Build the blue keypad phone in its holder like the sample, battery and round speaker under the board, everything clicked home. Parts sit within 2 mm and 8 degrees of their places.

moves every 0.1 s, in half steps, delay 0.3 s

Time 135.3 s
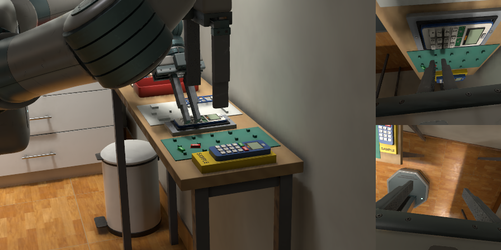C520 R503578502500600500529500404128e475536425 L497630610523579443593500537016e426565715

L478520421513486506500e586492426
L484516446506490505500e558496448
L489512473503494504500
L493510488
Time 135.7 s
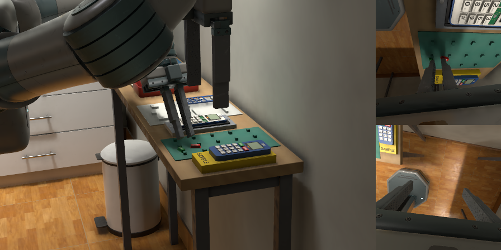C520 R503579501500600500529500404128e475536425 L492633593525585454588500547016e443560703

L495510497
L497510501
hold
hold
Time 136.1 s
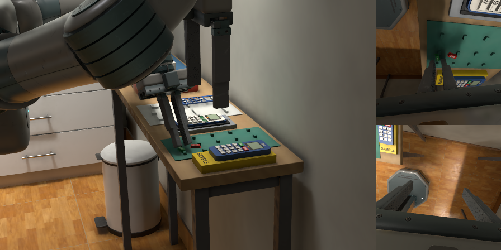C520 R503578501500600500529500404128e475536425 L491635588525587456587500550016e450559697

L497500501
hold
hold
hold
L497498501501500498492
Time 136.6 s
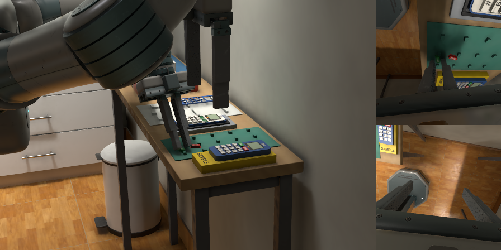C520 R503579501500600500529500404128e475536425 L491637588525587456587500550016e451561697

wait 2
L498498499500500500500
hold
L497490501
L498480504
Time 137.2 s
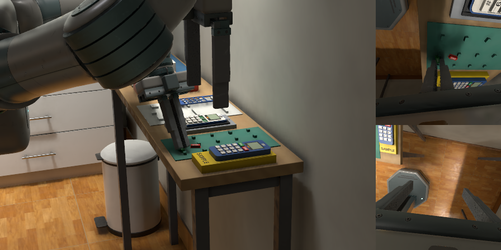C520 R503579501500600500529500404128e475536425 L491637587525587457587500550008e451561697

L501476516500502500500
L507476532500506500500
L517476563500510500500
L526474594500514500500
L533474617500518500500
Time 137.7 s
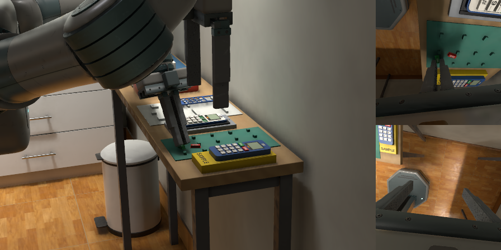C520 R503579501500600500529500404128e475536425 L491634588525587457587500550008e450559697

L535476627500520500500
L535480632498522499500e424504553
L535486632500522500500e431512547
L534492624501520498500e446514534
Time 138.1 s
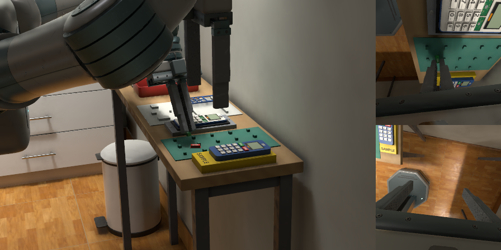C520 R503579501500600500529500404128e475536425 L495631602521587455590500543008e441557704

L529496613501518498500
L522500585501514498500
L514502560500510500500
L507504532
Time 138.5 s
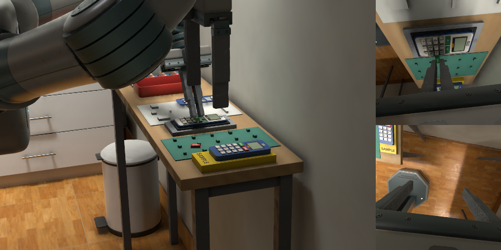C520 R503579502500600500529500404128e475536425 L501629622516587453595500532008e430558712

L504508515
L500508504
L499508502501500498500
hold
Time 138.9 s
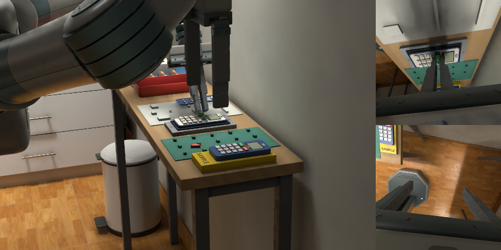C520 R503578502500600500529500404128e475536425 L503629632513586451596501527008e426561715

hold
hold
hold
L497502501
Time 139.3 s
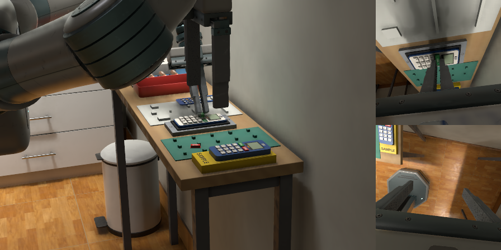C520 R503578502500600500529500404128e475536425 L504631632514587452596500527008e426562715

L497504501500502500500
hold
hold
hold
hold
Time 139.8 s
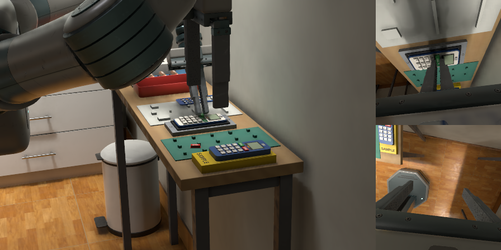C520 R503578502500600500529500404128e475536425 L503631632513587452596500527008e426562715

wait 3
L497496501500500500505
hold
hold
L498498499
L498494499
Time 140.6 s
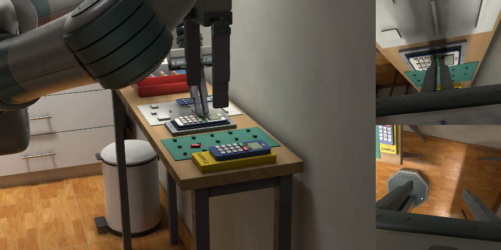C520 R503579502500600500529500404128e475536425 L503631632513587452597500526012e426562715

L498486499
L497482492502502501500
L494484480504504502500
L492490456508510502516
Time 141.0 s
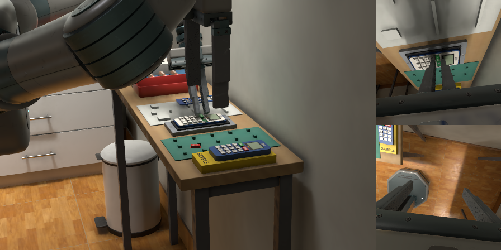C520 R503579502500600500529500404128e475536425 L503631632513587452597500526013e426562715

L488496428513516502500
L485502405517524501500e585470443
L481506389521528503500e602466424
L480512382521530503500e608466412
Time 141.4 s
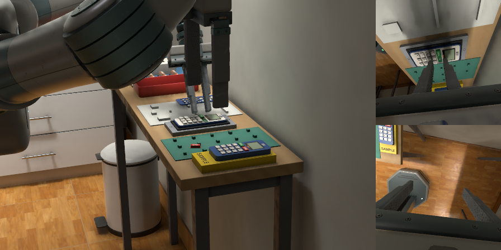C520 R503578502500600500529500404128e475536425 L503629628511588453597500523029e428560714

L479518380522530501500
L479522384522528501500
L481526391520526500500
L485524411516522499500
